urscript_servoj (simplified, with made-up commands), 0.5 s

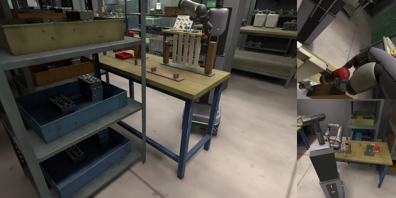R joints 115 27 60 72 152 92 72, 476 -61 1071, 0 0 -100, -79 61 0, 11, tips 13 23 104, 13 55 105, 6 37 53, -8 35 48. Torso joints 810. Base. Camera 1908 -2 1273, -84 -29 -46, -33 94 1
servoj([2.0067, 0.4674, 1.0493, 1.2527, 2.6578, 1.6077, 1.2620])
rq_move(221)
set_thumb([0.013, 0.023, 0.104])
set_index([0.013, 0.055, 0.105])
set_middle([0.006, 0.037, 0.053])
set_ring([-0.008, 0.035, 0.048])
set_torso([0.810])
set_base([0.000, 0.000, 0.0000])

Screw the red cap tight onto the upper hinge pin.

servoj([2.2440, 0.8122, 0.9166, 1.8130, 2.3898, 0.8093, 2.4379])
rq_move(255)
set_thumb([0.014, 0.037, 0.100])
set_index([0.015, 0.042, 0.100])
set_middle([0.006, 0.037, 0.054])
set_ring([-0.008, 0.035, 0.047])
set_base([0.000, 0.000, -0.0001])
